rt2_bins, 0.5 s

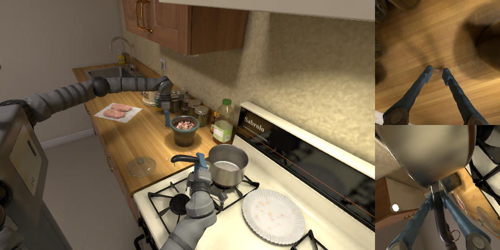R 660 -107 151, 45 89 -6, -29 8 -95, 11. L 698 375 32, 4 -2 -100, -37 -93 0, 28. Camera 356 -624 704, 36 75 -55, 91 -42 2

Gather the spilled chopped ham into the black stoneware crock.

0 128 128 128 128 128 128 254 127 127 116 129 130 133 197
